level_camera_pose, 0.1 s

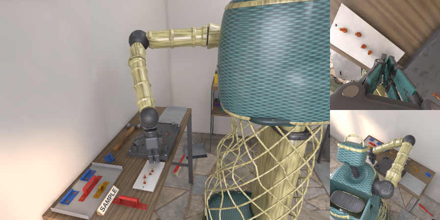R -101 618 784, 0 100 0, -7 0 100, 4. Base. Camera 664, -3 41 91, 100 8 0
R475655446500600500493500600004 B500500500

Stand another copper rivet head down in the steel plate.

R475647453500600500493500600000
